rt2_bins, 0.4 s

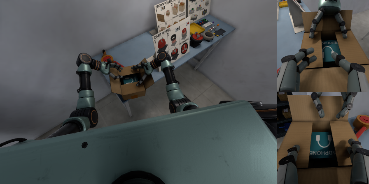R 528 -74 118, 2 77 -64, 100 3 7, 126, tips 0 -72 147, 12 74 147, -12 75 146. L 556 34 150, 0 -77 -64, -100 5 -6, 42, tips 0 32 145, 12 -31 146, -12 -24 146. Base. Camera 114 -12 716, 42 -8 -90, -19 -98 0

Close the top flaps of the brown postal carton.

0 128 128 128 127 129 127 0 128 127 127 128 128 128 128 128 127 109 166 166 117 110 114 164 128 128 128 128 128 128 128 123 129 128 128 128
